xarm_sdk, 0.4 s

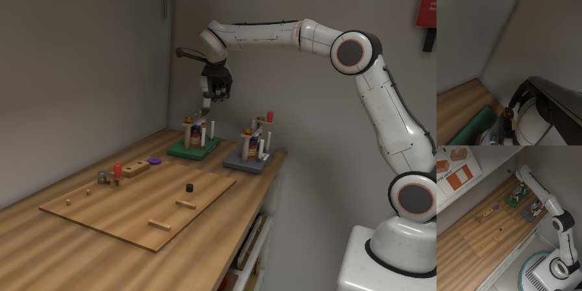R 742 -224 975, 0 0 -100, 38 -93 0, 15, tips 24 40 154, 25 90 156, 9 61 94, -14 58 84, -31 58 76. Base. Camera 168 930 1276, 39 -87 -31, -90 -43 9
arm.set_servo_cartesian([741.6, -224.4, 975.0, 179.8, -0.1, 22.1])
arm.set_gripper_position(92)
arm.move_thumb(23.6, 39.5, 154.4)
arm.move_index(24.9, 90.0, 156.1)
arm.move_middle(9.2, 61.1, 93.6)
arm.move_ring(-13.6, 58.2, 83.8)
arm.move_little(-31.0, 58.2, 75.7)
base.move(0.0, 0.0, 0.0)

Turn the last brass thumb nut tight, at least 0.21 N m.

arm.set_servo_cartesian([741.6, -224.6, 974.5, 179.9, 0.1, 22.7])
arm.set_gripper_position(111)
arm.move_thumb(24.1, 38.3, 153.9)
arm.move_index(24.5, 93.8, 156.2)
arm.move_middle(9.2, 61.1, 99.7)
arm.move_ring(-13.6, 57.1, 88.4)
arm.move_little(-29.9, 56.7, 79.7)
